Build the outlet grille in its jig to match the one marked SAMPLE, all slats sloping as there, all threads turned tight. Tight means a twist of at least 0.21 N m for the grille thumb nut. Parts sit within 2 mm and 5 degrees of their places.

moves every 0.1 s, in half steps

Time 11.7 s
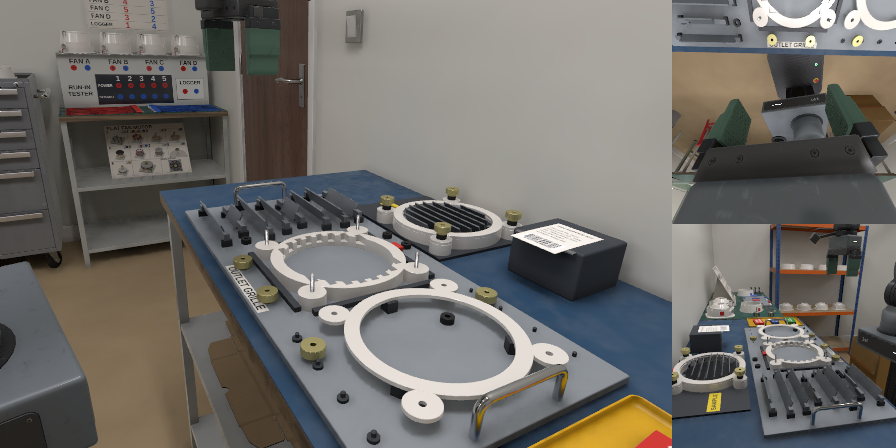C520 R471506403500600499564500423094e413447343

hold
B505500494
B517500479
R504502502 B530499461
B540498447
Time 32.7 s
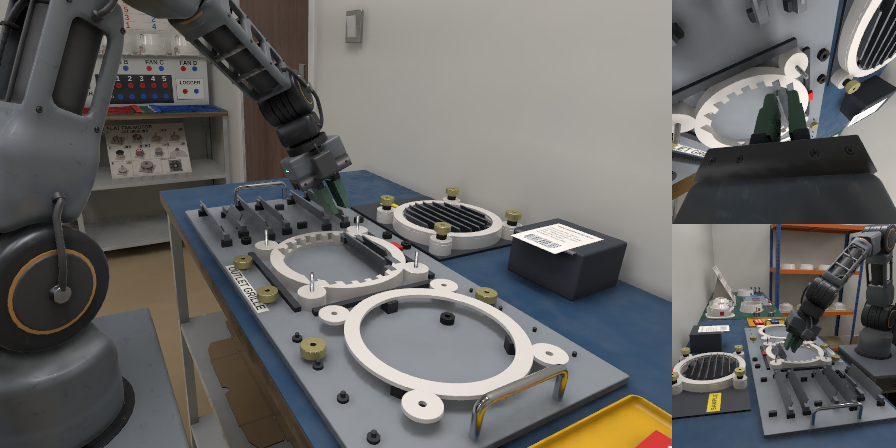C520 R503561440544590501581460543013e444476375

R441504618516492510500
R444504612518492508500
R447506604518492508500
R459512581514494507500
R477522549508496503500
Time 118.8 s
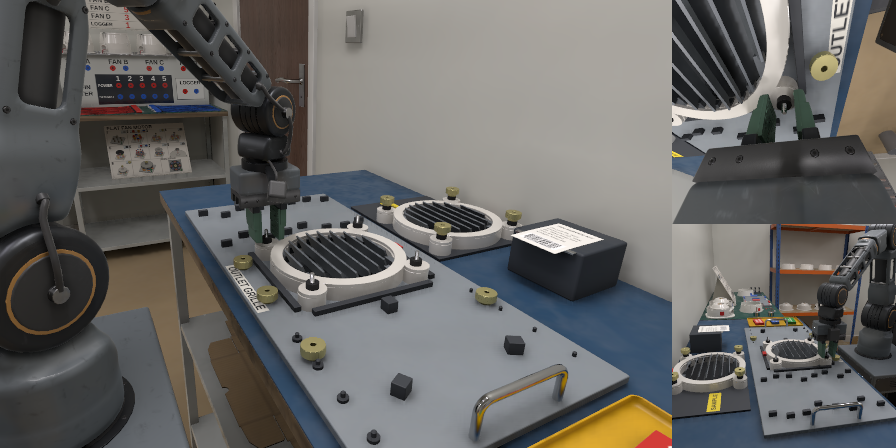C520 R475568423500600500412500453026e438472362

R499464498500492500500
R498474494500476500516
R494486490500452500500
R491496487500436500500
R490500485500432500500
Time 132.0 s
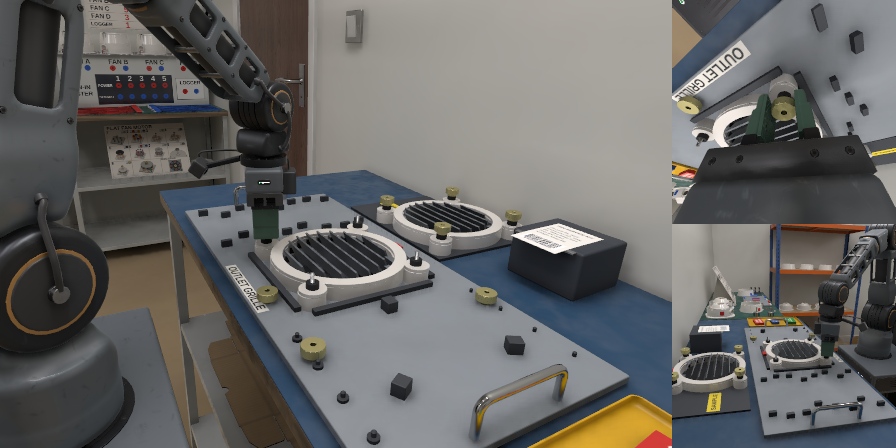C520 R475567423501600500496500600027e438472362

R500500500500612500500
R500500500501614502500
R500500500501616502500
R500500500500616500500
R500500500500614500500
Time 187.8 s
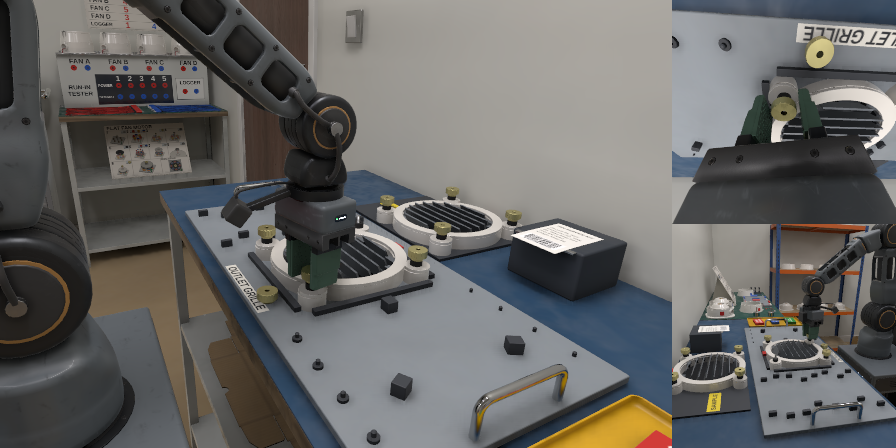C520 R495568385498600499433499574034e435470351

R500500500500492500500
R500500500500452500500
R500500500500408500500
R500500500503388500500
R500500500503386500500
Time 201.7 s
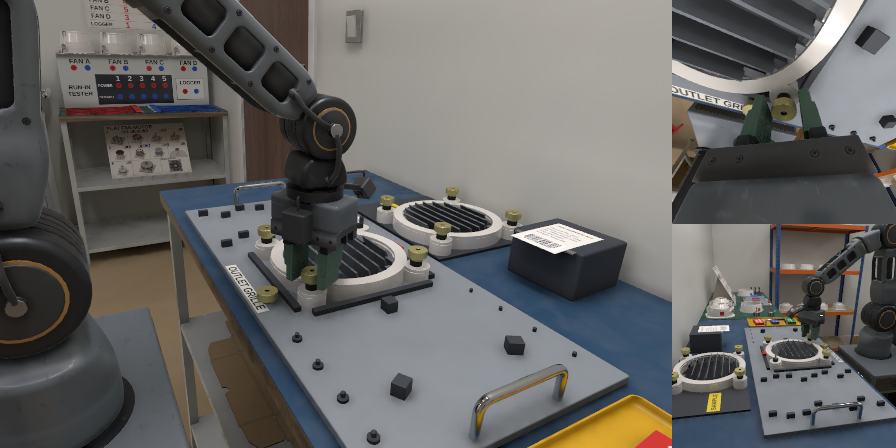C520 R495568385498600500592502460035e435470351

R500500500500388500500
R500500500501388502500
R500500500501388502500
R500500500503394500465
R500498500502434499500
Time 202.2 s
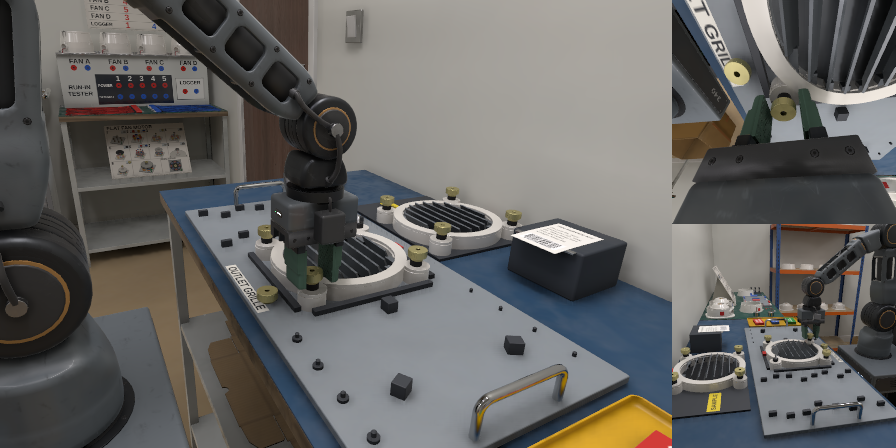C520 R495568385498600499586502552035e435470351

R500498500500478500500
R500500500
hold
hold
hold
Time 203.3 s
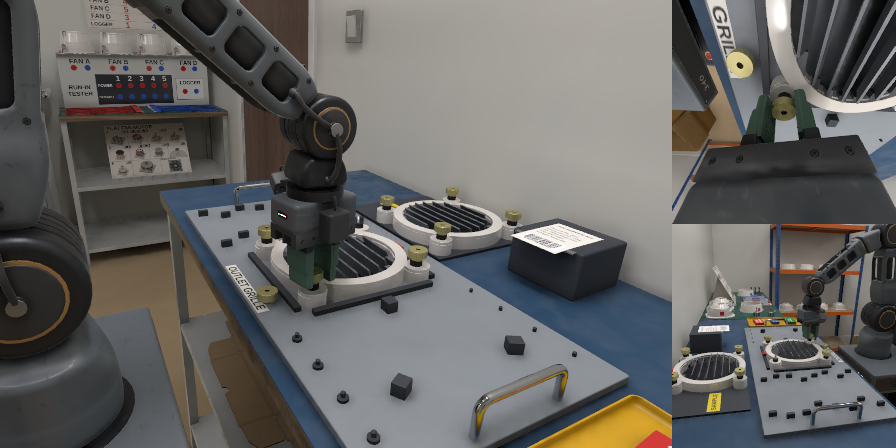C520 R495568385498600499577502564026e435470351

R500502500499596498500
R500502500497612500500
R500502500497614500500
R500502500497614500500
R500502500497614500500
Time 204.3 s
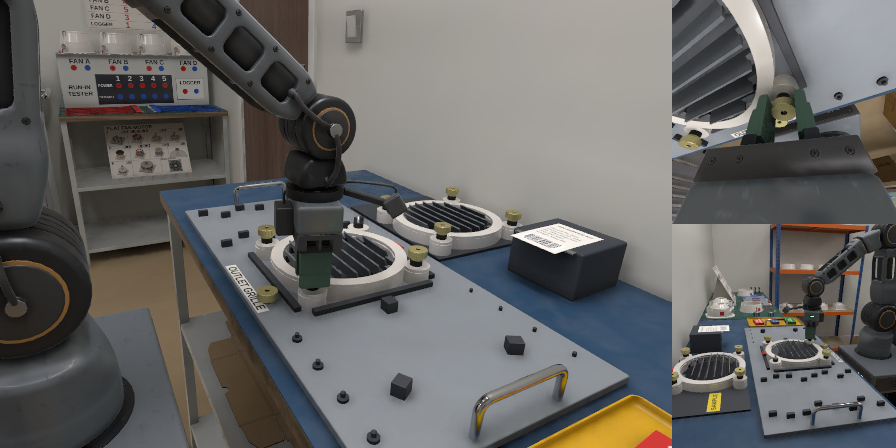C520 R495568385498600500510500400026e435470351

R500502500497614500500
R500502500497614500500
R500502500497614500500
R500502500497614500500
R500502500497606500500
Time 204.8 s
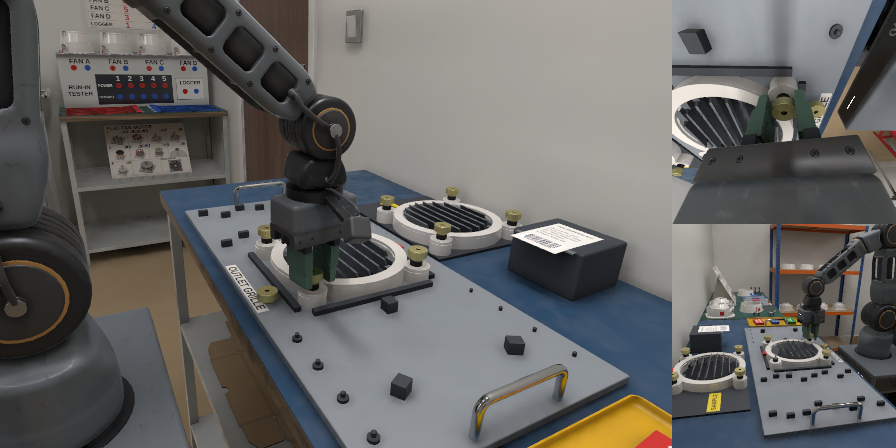C520 R495568385498600500417498444026e435470351

R500502500498568501500
hold
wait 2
R500500500500502500510
hold
hold
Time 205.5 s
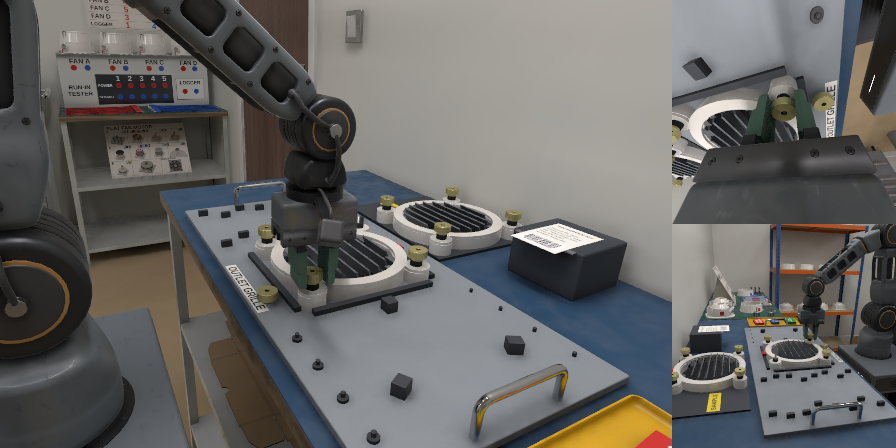C520 R495568385498600500408498461028e435470351

hold
hold
hold
R500490500
R500472500
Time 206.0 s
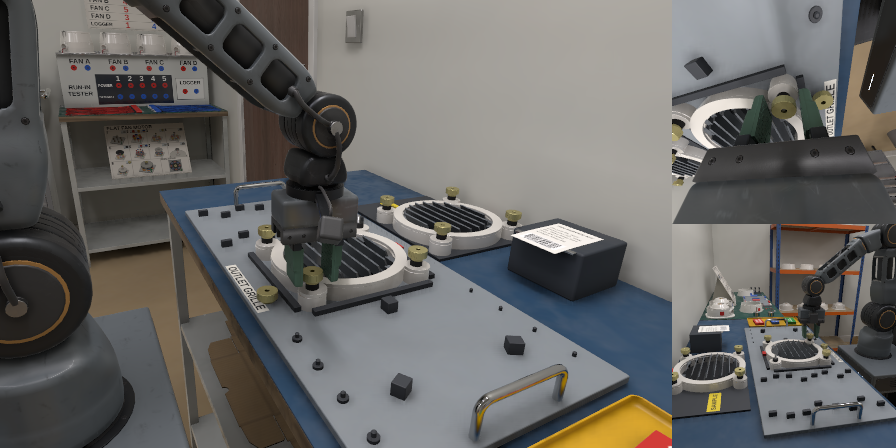C520 R495567385498600500408498462037e434470351

R497466500500490500505
R492476499500472500500
R487488501500452500500
R483496502500438500500
R480498504500430500500
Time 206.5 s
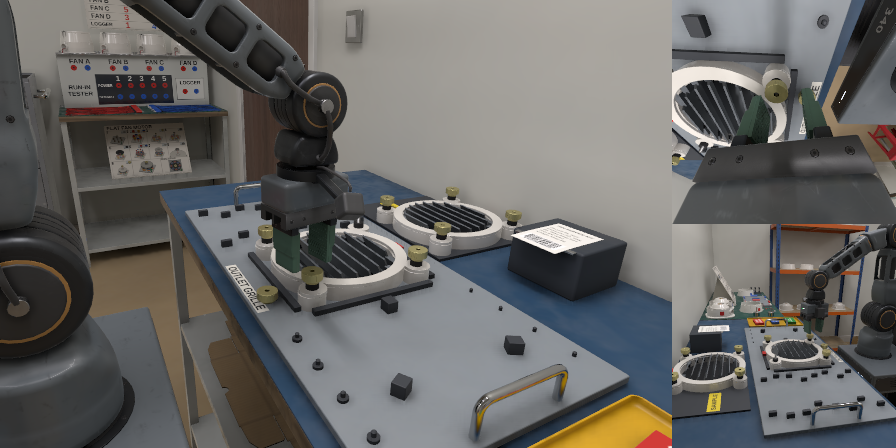C520 R492562386499600499430498429042e430470348

R479500503500428500500
R480502501500428500500
R480500501503428500500
R479500503501428502500
R479502503500428500500
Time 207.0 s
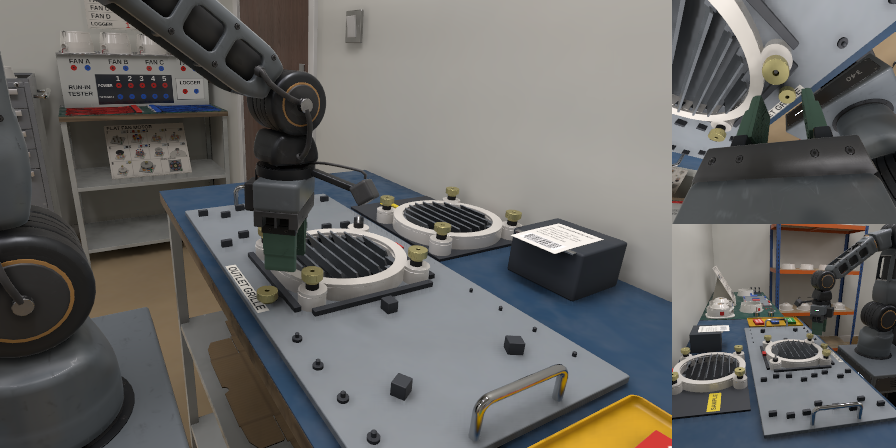C520 R486562386499600499492499400042e426470346

R481502503500428500500
R480502501500428500500
R480506501500430500500
R481514503500434500500
R486526502500452500500
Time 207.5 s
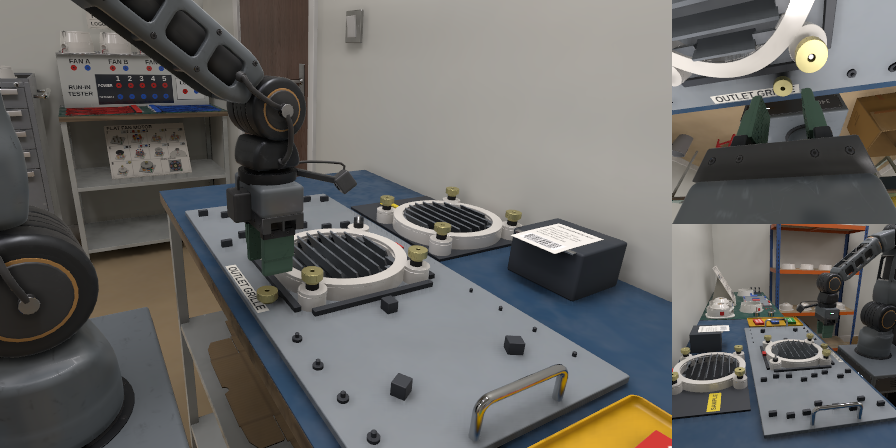C520 R481565387500600499554499416042e423470343

R493534501500478500500
R499530498
R500518500
R500508500
hold
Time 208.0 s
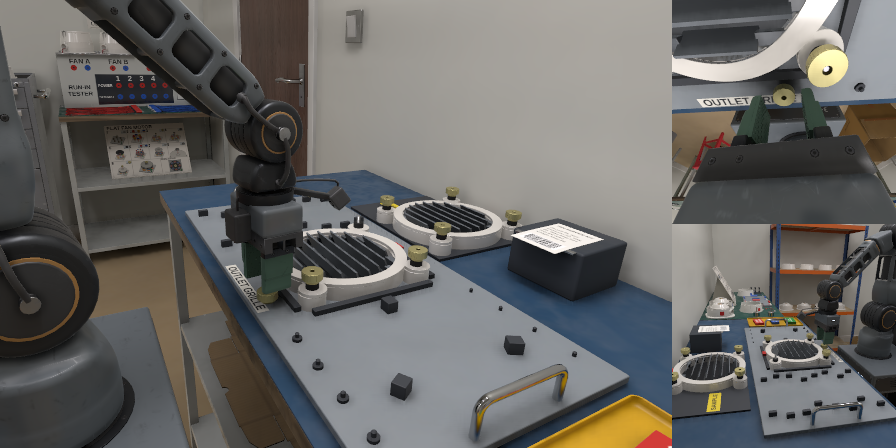C520 R480570387500600499558499418042e426470346

hold
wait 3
R500510500
R500520500503498500500
R501522502
R500518500500500500460
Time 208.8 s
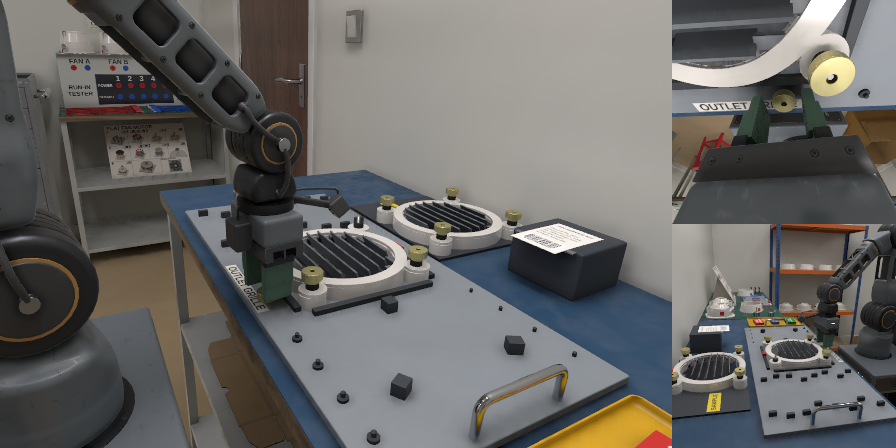C520 R480573387500600500558500419042e428470347

R500512500
hold
hold
hold
hold
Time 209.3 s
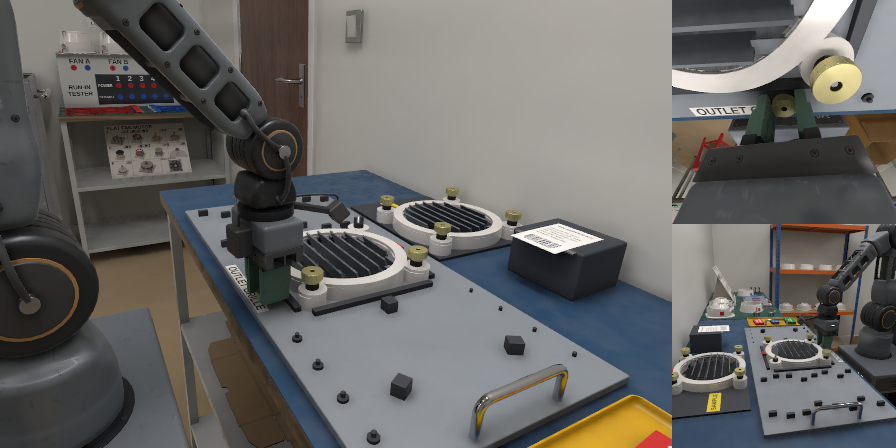C520 R480575387500600500558500419027e429470348

R500496500
R500478500
R500458500
R500442500
R503436503500496500500
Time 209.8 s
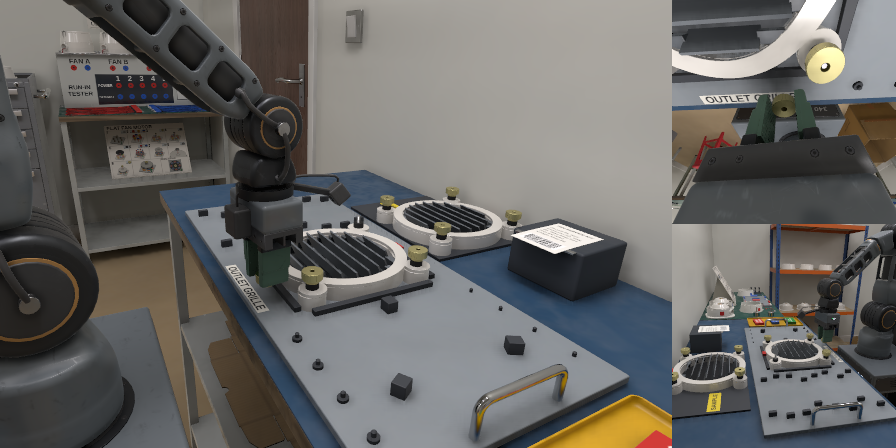C520 R480567387500600500558500419027e424470344

R511452519500478500500
R523472538500456500500
R534488558498438501500
R539496567500424500500
R542500572502418499500
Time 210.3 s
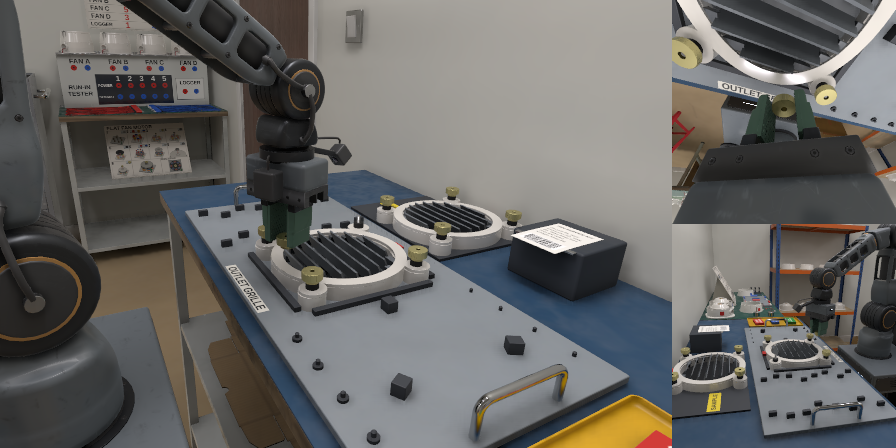C520 R487559399500600499588500453027e431470349

R543500574502416499500
R543500574500416500500
R543500574500418500500
R543500574503418500500
R543500574503416500500
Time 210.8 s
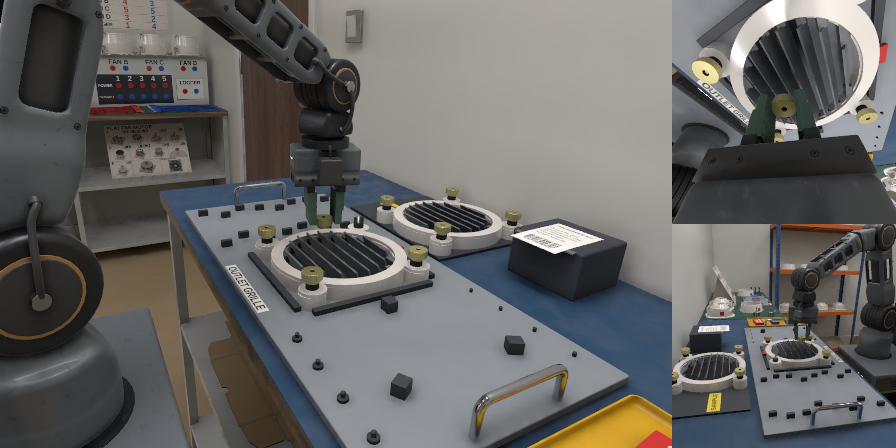C520 R498559417500600499598501522027e445474365

R543500574502416499500
R543500574502418499500
R542502572502420499500
R539504567502424499500
R529506549502442499500
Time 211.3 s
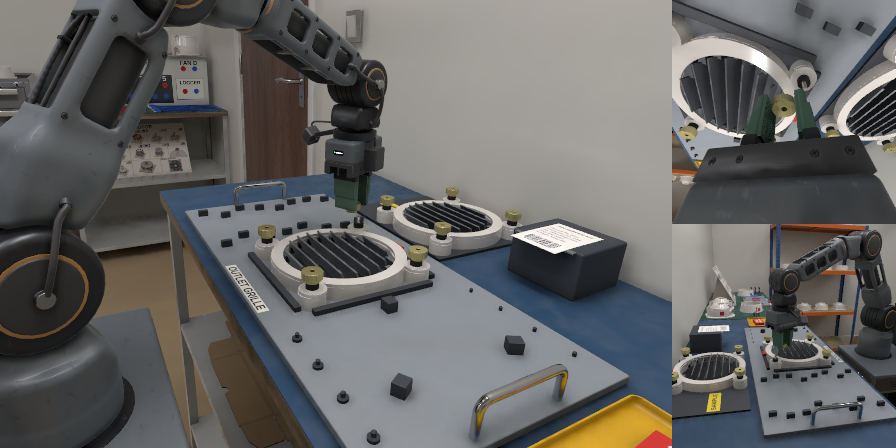C520 R511560438500600499547501588027e457482379

R519510531502464499500
R507510515502482499500
R504508505
R500504500500500500500
hold
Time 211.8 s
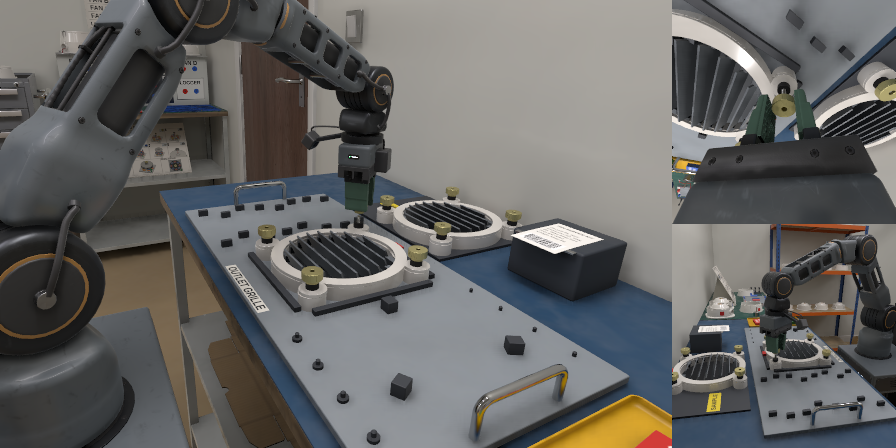C520 R513562443500600500531500595027e459485383

hold
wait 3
R500504500
R499508498501500502500
R499508498
R502508499
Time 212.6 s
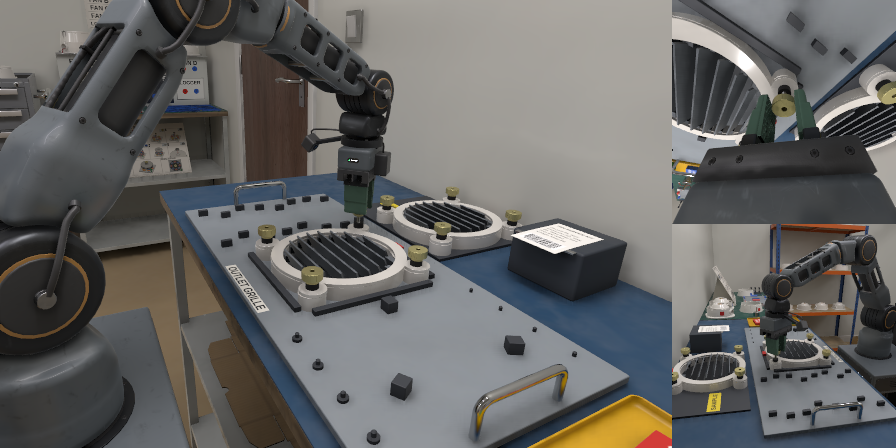C520 R513563443499600500532500595027e460486383

R502510499
R500510500
R500508500
R500508500
hold
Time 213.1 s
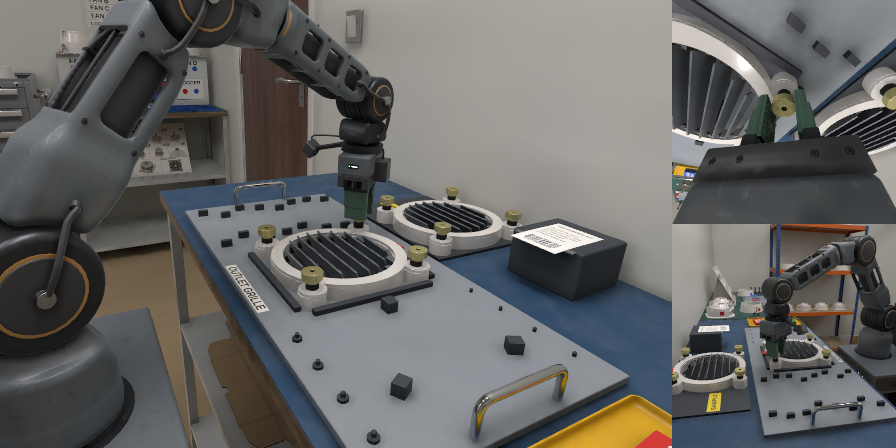C520 R513566443499600500532500595027e460486383

hold
R500502500500546500500
R500502500498590501500
R500502500498606501500
R500502500498608501500
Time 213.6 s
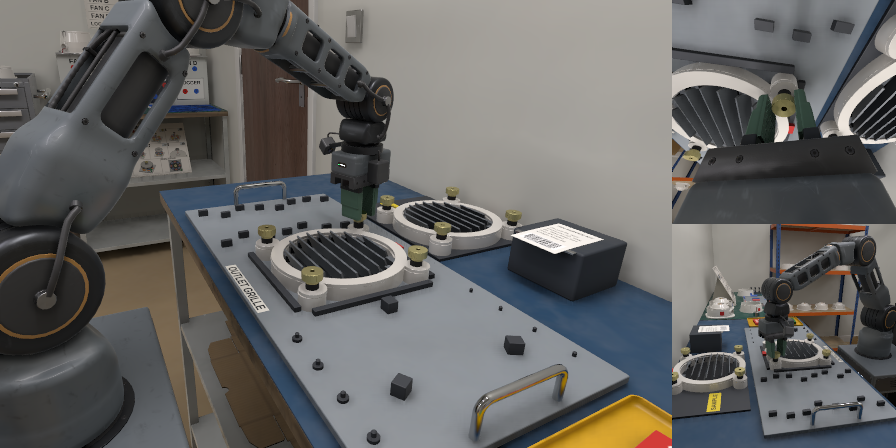C520 R513566443499600500576500565027e460486384

R500500500498608501500
R500500500498608501500
R499500498500608500500
R499500498500608500500
R500500500498608501500
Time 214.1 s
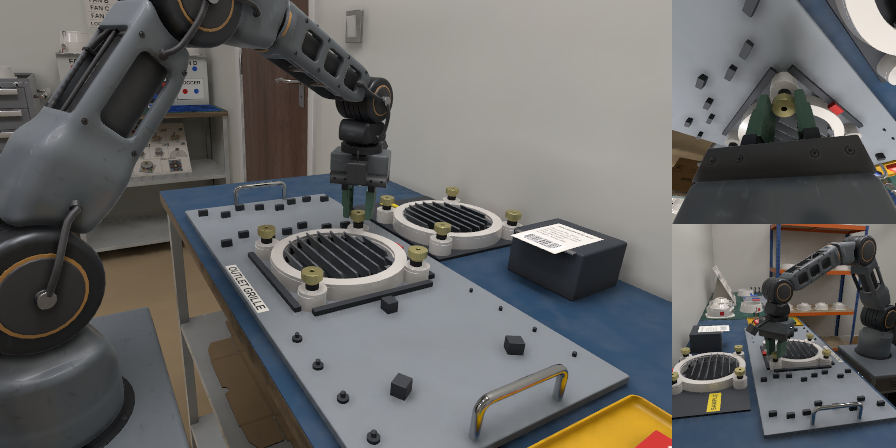C520 R513566443500600500595500469027e460486384

R500500500498606501500
R500500500500606500500
R500500500501608502500
R500500500501608502500
R500500500500608500500
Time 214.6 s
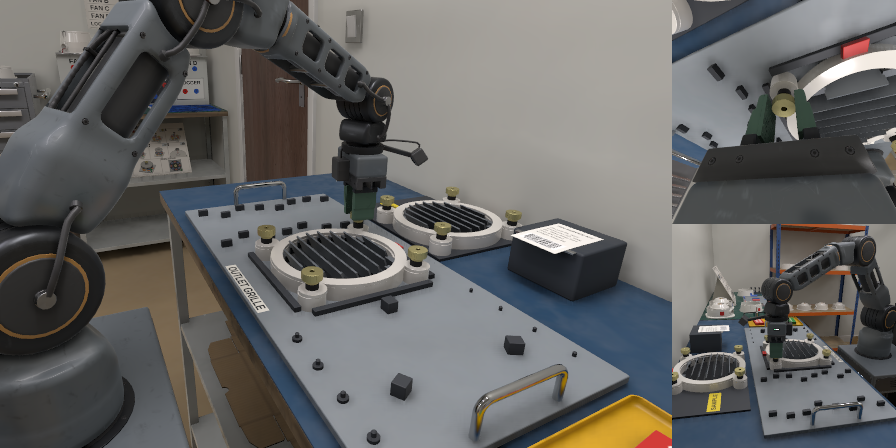C520 R513566442499600500523500403026e460486384

R500500500500608500500
R500500500500606500500
R500500500500606500500
R500500500501608502500
R500500500500608503500
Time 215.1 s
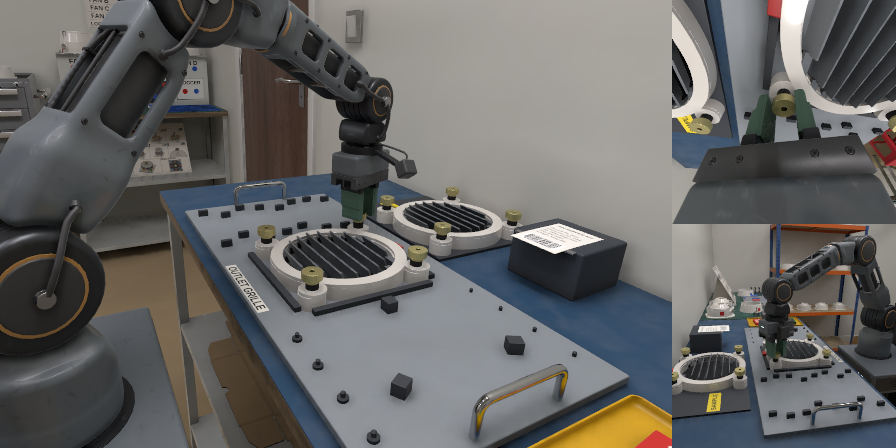C520 R513566442500600500429500429026e460486383

R500500500498608501500
R500500500498608501500
R500500500500608500500
R500500500500606500500
R500502500498600501510
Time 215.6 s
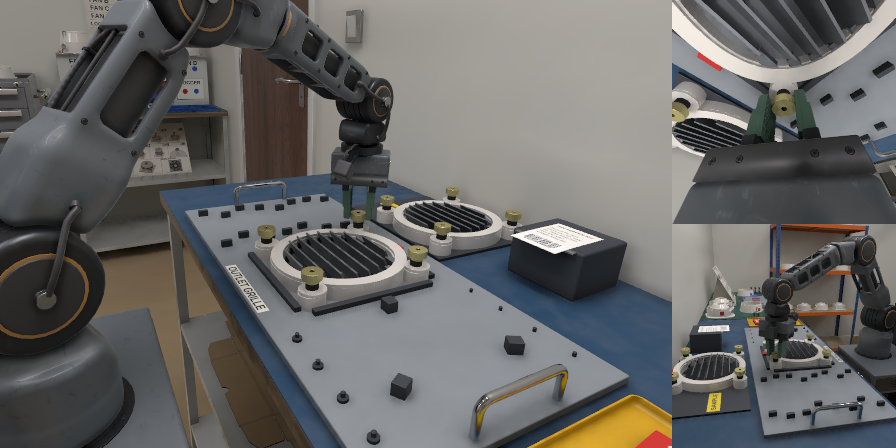C520 R513566442500600500403499523026e460486383

R500502500498562501509
R500502500500522500500
hold
hold
hold
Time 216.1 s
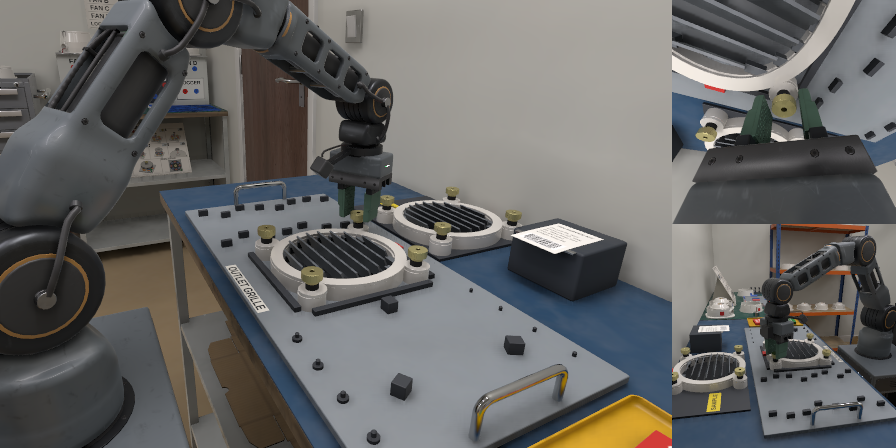C520 R513566442500600500413500549035e460486384

R500500500500492500500
R500504500500452500500
R501508502500408500500
R500506500500388500500
R500502500500386500500
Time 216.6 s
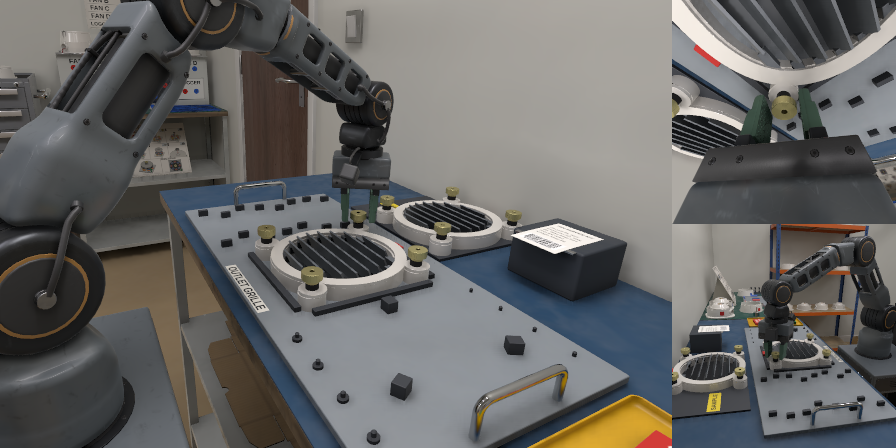C520 R513567443499600500400499505035e461487384

R500500500502386499500
R500500500502384499500
R500500500500384500500
R500500500500386500500
R500500500500386500500
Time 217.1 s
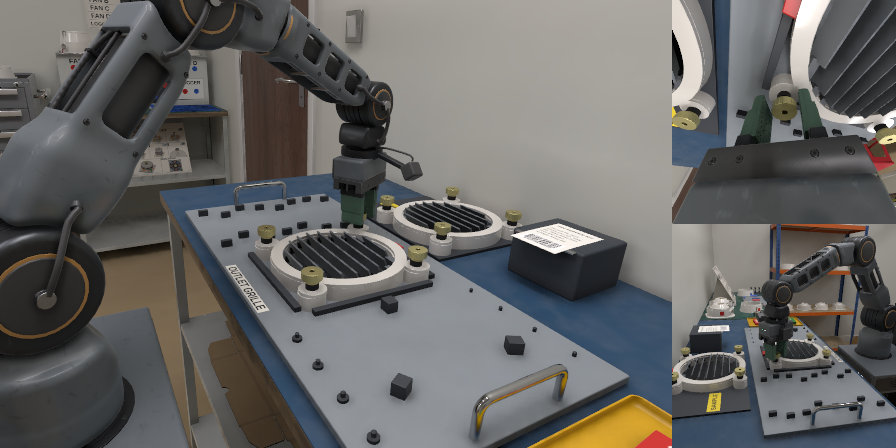C520 R513567443499600500460500409035e461487384

R500500500500386500500
R500500500500386500500
R500500500502386499500
R502500499502386499500
R502500499500384500500
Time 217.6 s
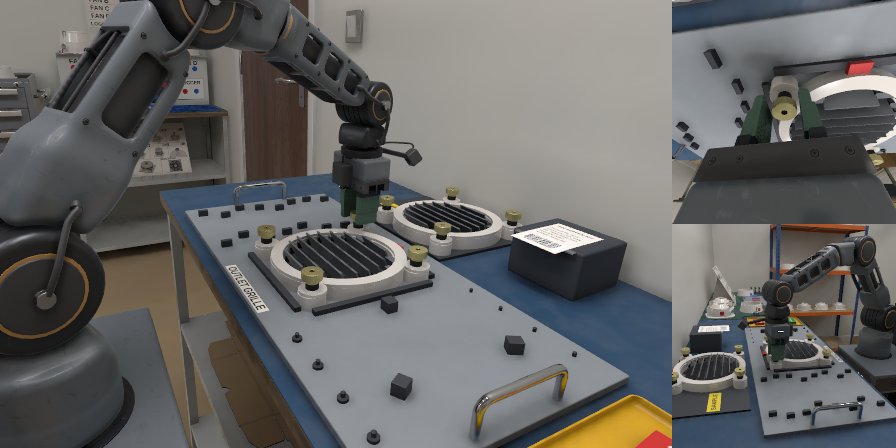C520 R513567442500600500562500422035e461487384

R500500500500384500500
R500500500500386500500
R500500500500386500500
R500500500502386499500
R500500500502386499500
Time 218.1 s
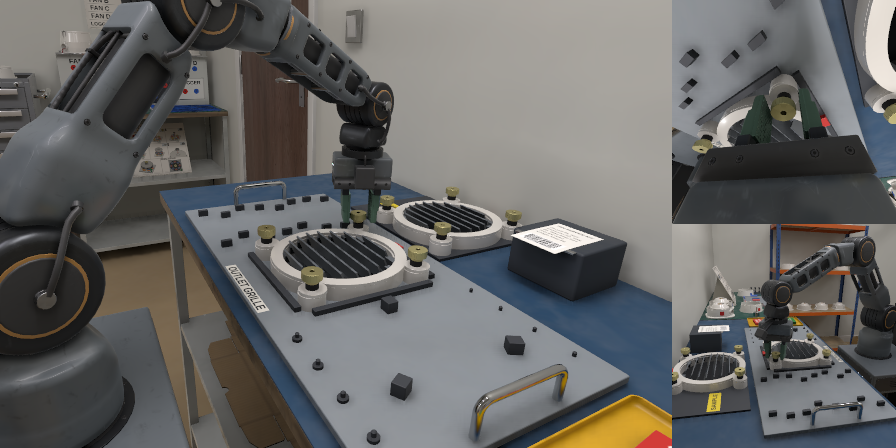C520 R513567443499600500598501519035e461487384

R499500498500386500500
R500500500500386500500
R500498500502384499500
R500500500502384499500
R500500500502394499465
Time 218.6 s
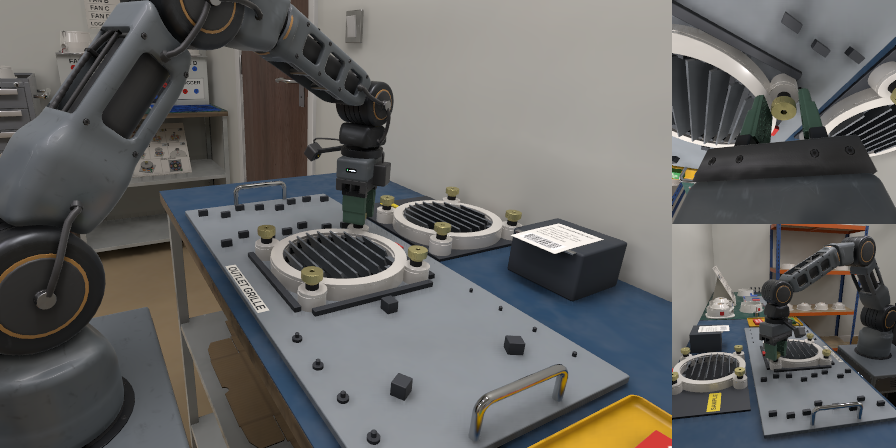C520 R513567442499600500528500596035e461487384

R500500500500434500500
hold
hold
R500500500500500500500
hold
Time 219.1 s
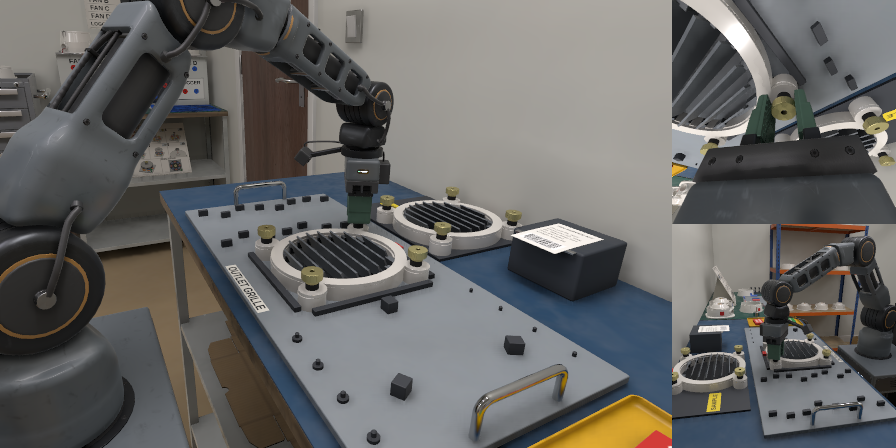C520 R513567442499600500499500600027e461487384

hold
hold
R500500500500548500500
R500502500500598500500
R500502500500614500500
R500502500498614501500
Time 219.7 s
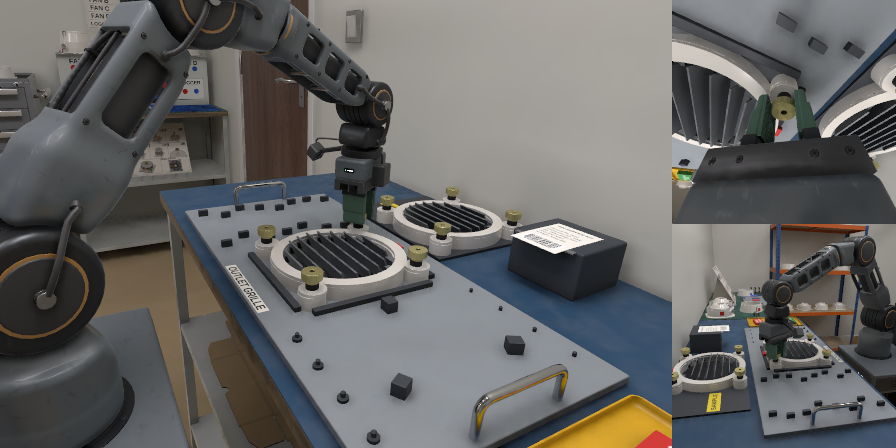C520 R513567442499600500554500584026e461487384

R500502500498614501500
R500502500498614501500
R500502500498614501500
R500502500498614501500
R500502500498616501500
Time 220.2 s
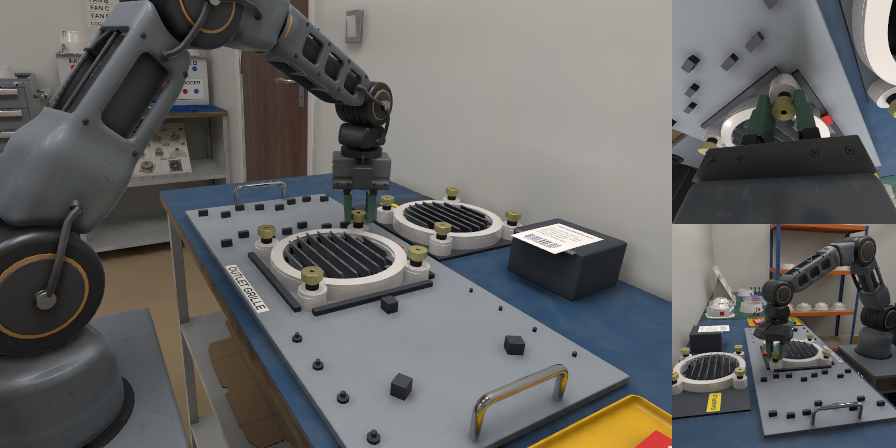C520 R513567442500600500600500492026e460487384

R500502500500616503500
R500502500500614503500
R500502500498614501500
R500502500500616500500
R500502500500616500500
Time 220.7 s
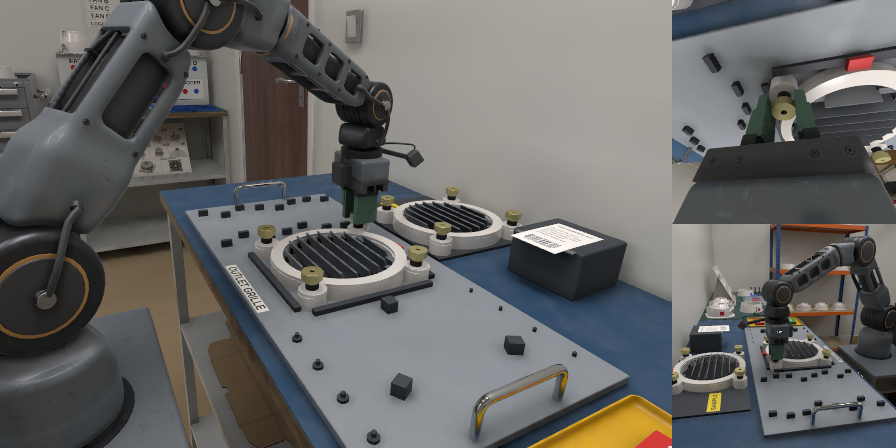C520 R513568442500600500538500408026e460487384

R500502500500614500500
R500502500500614500500
R500502500501614502500
R500502500500614503500
R500502500498616501500
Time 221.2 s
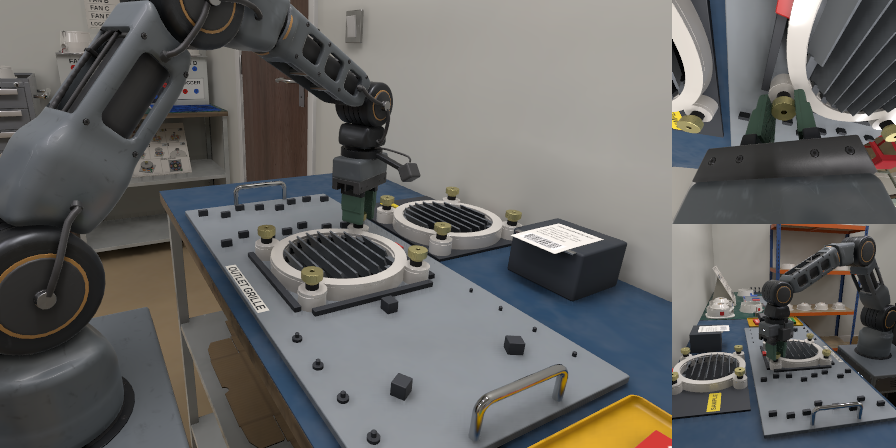C520 R513568442499600500436500423026e461487384

R500502500498616501500
R500502500500614500500
R500502500500614500500
R500502500498616501500
R500502500498608501510
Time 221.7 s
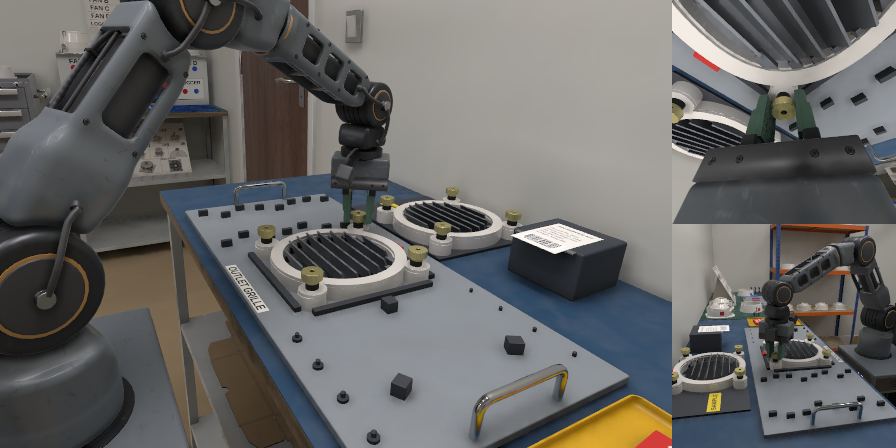C520 R513568442500600500402500522026e461487384

R500502500500566500509
R500500500500522500500
hold
R500500500500492500500
R500500500500452500500
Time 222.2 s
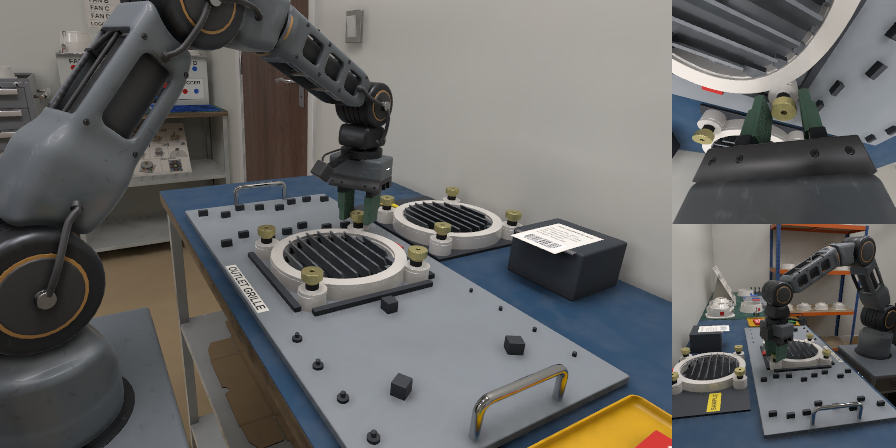C520 R513568442500600500412500547035e461487384

R500498500500408500500
R500498500500388500500
R500500500500386500500
R500500500501386502500
R500500500503386500500
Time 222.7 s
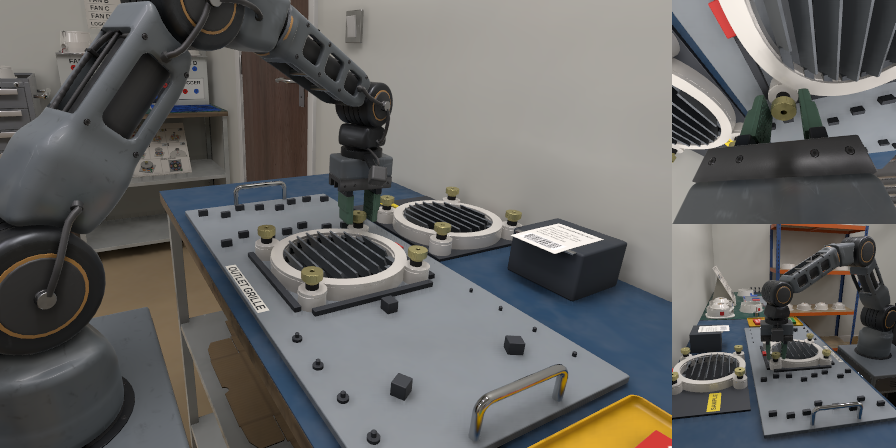C520 R513568443499600500412499452035e461487384

R502500499502386499500
R502500499500384500500
R500500500500384500500
R500500500502386499500
R500498500502386499500
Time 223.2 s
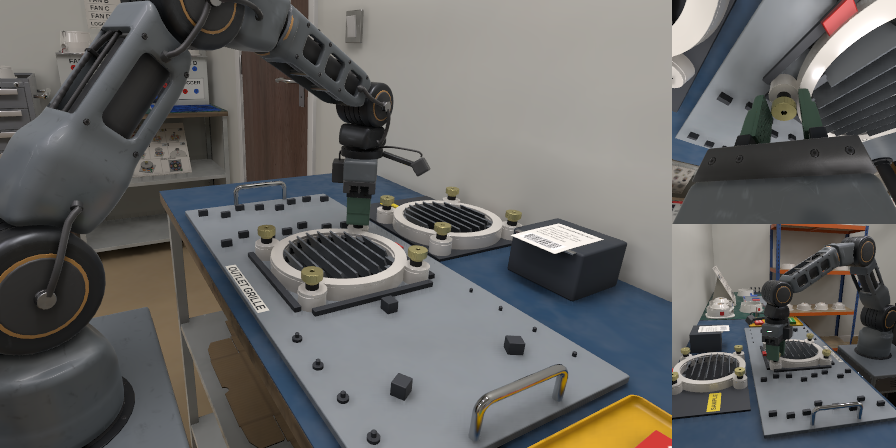C520 R513568442499600500502500400035e461487384

R500500500500386500500
R500500500500386500500
R500500500500386500500
R500500500502384499500
R500500500502384499500
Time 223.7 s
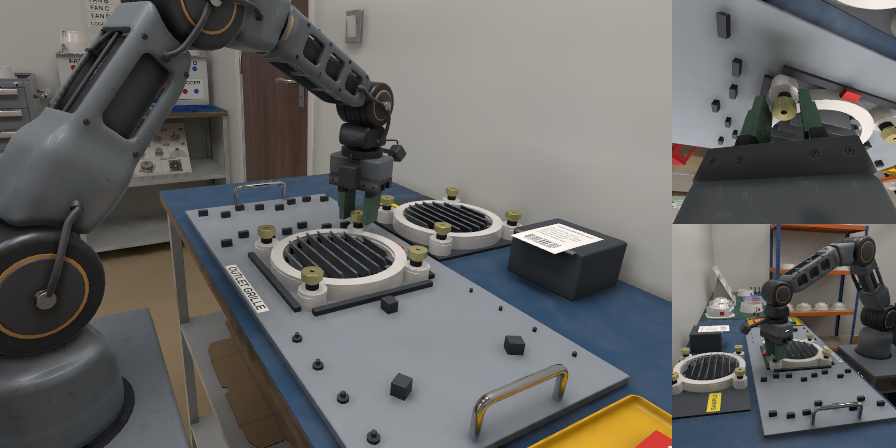C520 R513568442499600500590501456035e461487384

R500500500500386500500
R500500500500386500500
R500500500502386499500
R502500499502386499500
R502500499502384499500
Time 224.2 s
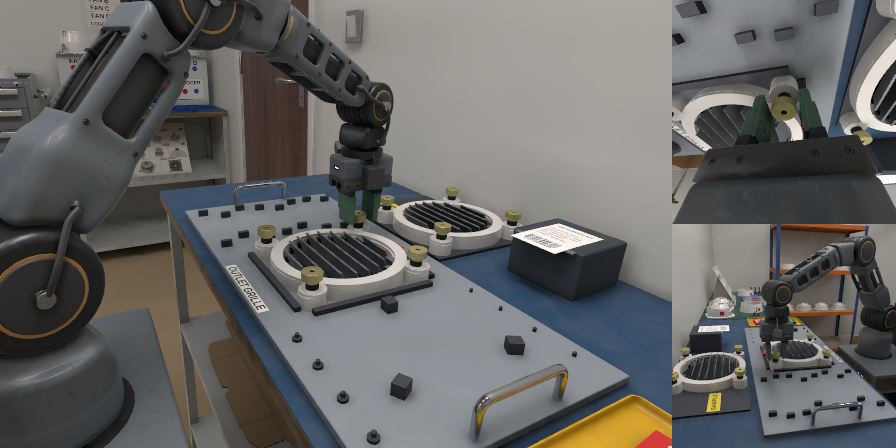C520 R513568442499600500581501559035e461487384

R500500500502384499500
R500498500500386500500
R500500500499394498465
R500500500502434499500
hold
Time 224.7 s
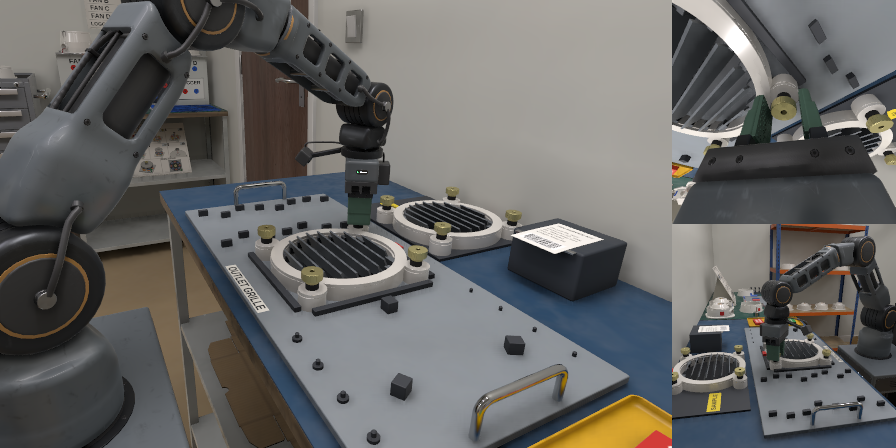C520 R513568442499600500500500600035e461487384

R500500500500498500500
hold
hold
hold
hold
R500502500500548500500
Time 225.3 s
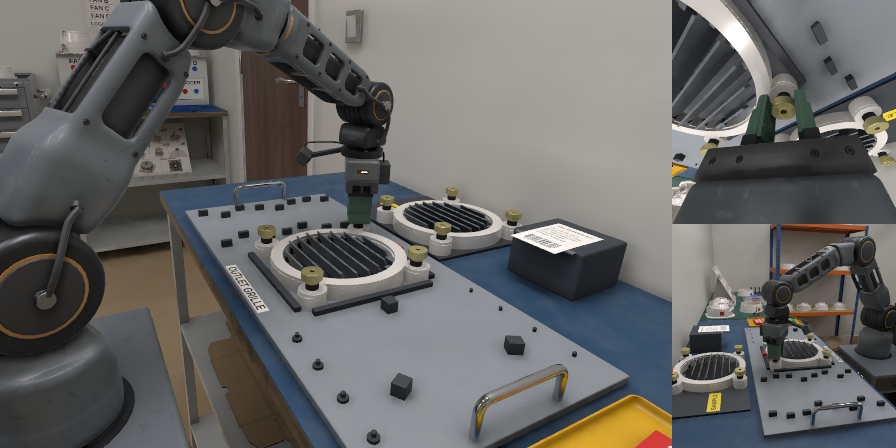C520 R513567442499600500504500600026e461487384

R500502500498596501500
R500502500498612501500
R500502500498614501500
R500502500498616501500
R500502500498616501500
